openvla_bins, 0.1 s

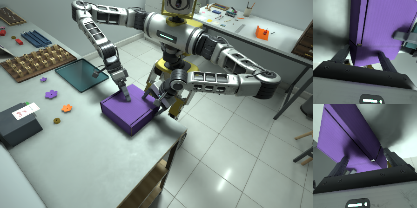R -144 -43 802, 29 85 44, -38 -32 87, 106. L -24 5 770, -50 43 75, -60 -79 6, 85. Base. Camera 618, 9 -69 -72

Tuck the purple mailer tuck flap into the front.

128 128 128 126 129 127 245 128 128 128 128 127 129 198 128 128 128
